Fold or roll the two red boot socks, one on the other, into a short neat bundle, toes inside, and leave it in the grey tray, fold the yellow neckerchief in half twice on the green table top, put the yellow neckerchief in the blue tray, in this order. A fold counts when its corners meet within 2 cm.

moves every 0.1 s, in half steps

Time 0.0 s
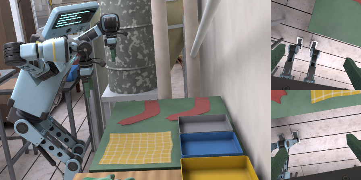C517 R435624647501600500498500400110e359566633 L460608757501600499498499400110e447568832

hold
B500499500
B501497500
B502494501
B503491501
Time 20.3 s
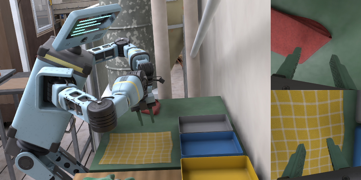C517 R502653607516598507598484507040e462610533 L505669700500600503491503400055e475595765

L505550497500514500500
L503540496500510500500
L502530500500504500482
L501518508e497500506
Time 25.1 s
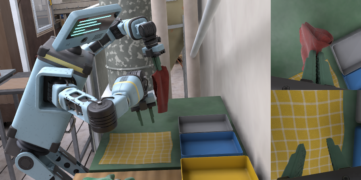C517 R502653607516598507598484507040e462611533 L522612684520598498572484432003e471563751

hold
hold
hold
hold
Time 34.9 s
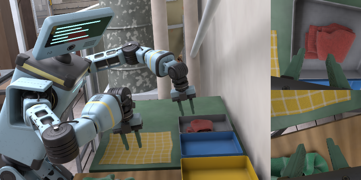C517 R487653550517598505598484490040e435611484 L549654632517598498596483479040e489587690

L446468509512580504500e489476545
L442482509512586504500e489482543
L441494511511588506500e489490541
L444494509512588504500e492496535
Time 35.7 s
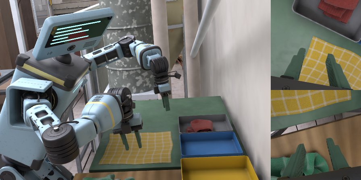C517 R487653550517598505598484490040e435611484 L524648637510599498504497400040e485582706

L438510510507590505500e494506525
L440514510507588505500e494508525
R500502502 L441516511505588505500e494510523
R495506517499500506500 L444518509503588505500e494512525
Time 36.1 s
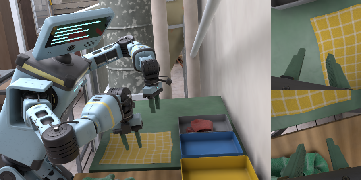C517 R487653550517598505598484490040e435611484 L512650639506600498448502415040e484583712

R490512535496500512500 L446518509503590505500e497516518
R488516547495502515500 L446518509503590505500e497516516
R488518549495502517500 L445520511503588505500e495510515
R489516545495502515500 L445520511504584503500
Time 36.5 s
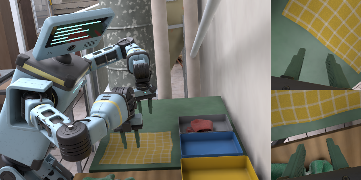C517 R484656559506600501599494490040e445613491 L499655641502600498403501475040e483586716

R490510537496502512500 L450516510504576503500
R494506521499500508500 L469510505502546502500
L489504502502516502500
hold
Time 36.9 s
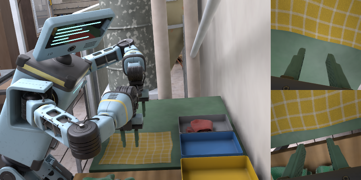C517 R483658565500600500599500489040e451614495 L492658643500600500401500511040e482588718

R500500500
L504500499
L525500496
L550500490
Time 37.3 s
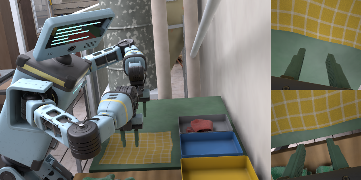C517 R483658565500600500599500489040e451614495 L494657642500600500401500511040e483589717

L573502488e510500479
L583504487
L589502486
L596502485
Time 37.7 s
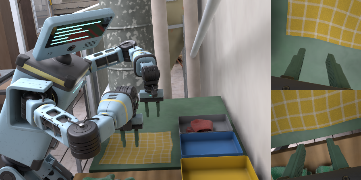C517 R483658565500600500599500489040e450614495 L511658639499600500401499511040e486590710

L598502484
L596504483e515508446
L598506484499500496500
L598508486499498492500
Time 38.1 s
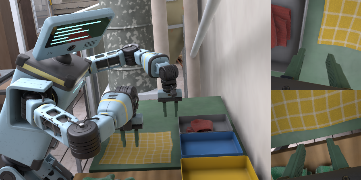C517 R483658565500600500599500489040e450614495 L533658636500600500401500511040e489593699

L589516488500498490500
L581518491500498488500
L570518493498498488500
L556516493498498488500
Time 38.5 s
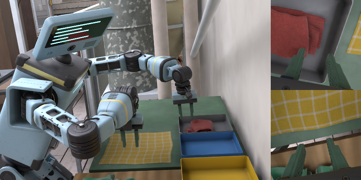C517 R483658565500600500599500489040e450614495 L550662634507600499401507509040e491599687

L533510497
hold
hold
L500500500
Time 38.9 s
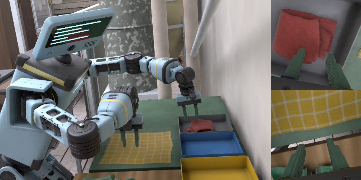C517 R483658565500600500599500489040e450614495 L554663634510600499401510509040e491601685

L502504500
L504518503e498500498
L505534507
L505538507
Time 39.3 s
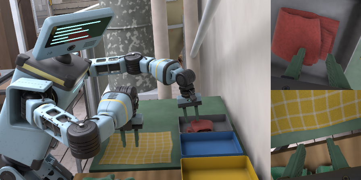C517 R483658565500600500599500489040e450614495 L555667634510599499401510509040e491602684

L503536505
L504528501
L504522499500500498480
L511512498
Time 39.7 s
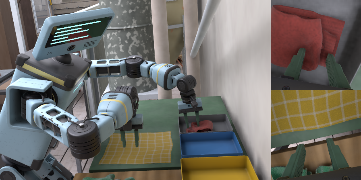C517 R483658565500600500599500489040e450614495 L556673635511599499401511509037e491606683

L518504499500500500463
L523502498
L521502497
L514500498
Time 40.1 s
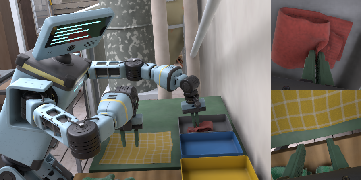C517 R483658565500600500599500489040e450614495 L560674634510599499401510509004e491608677

L506498501
L502498500
hold
hold
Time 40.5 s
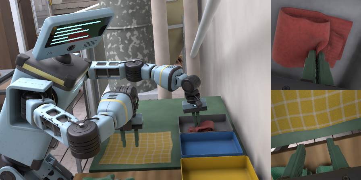C517 R483658565500600500599500489040e450614495 L561673634510599499401511509004e491608675

L489492504
L476486508
L472490512
L468500511
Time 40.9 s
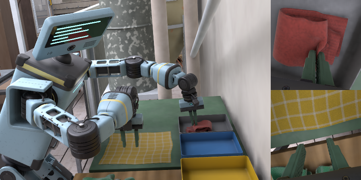C517 R483658565500600500599500489040e450614495 L557671636511599499401511509004e491605683

L468506509
L472508510e499488532
L483506505
hold
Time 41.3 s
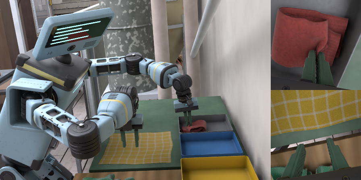C517 R483658565500600500599500489040e450614495 L552673638511599499401511509004e491603690

hold
hold
hold
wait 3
L502488500500500502500
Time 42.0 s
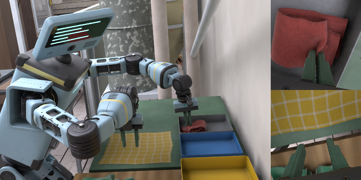C517 R483658565500600500599500489040e450614495 L551672637510599499401510509004e491603690

L502474500501500506500
L502466500501500508500
L498468502501500508500
L489472502500500510500
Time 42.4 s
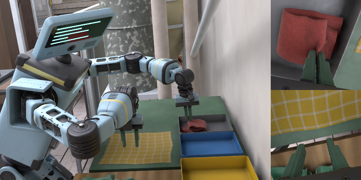C517 R483658565500600500599500489040e450614495 L551665638504600499401505509004e491601688

L479480505502500512500
L473490504502500514500
L473498504502500512500
L483500503
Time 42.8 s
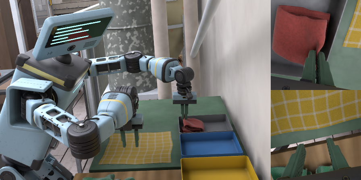C517 R483658565500600500599500489040e450614495 L546664638496600501401495510004e491600689

L493500503
hold
L500500498500500502500
hold
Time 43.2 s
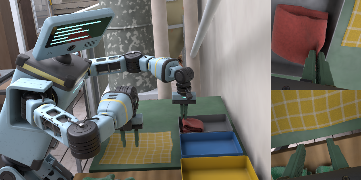C517 R483658565500600500599500489040e450614495 L546664639495600501401495510004e491600689

hold
hold
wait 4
L498516502
L496532501499500504500
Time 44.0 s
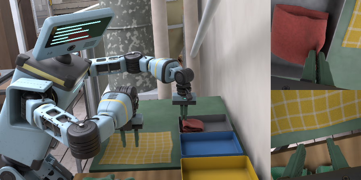C517 R483658565500600500599500489040e450614495 L545666639494600501401494510004e491601689

R500500500 L496536501501500506500
L498530500501500504514
L502516498
L506502499
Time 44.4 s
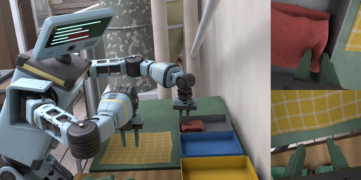C517 R483658565500600500599500489040e450614495 L545671639492600501401492510018e491605687

L506492499
L502488498500500500503e498486498
L500472500499500496500
L500456500499500492503
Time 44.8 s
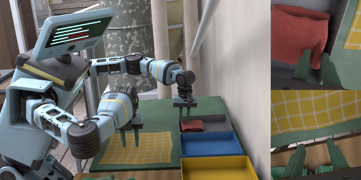C517 R483658564500600500599500489040e450614495 L546666639494600500401494510024e491602687

L498446502500498490500
L498446502500500490500
L500466500499500492500
hold
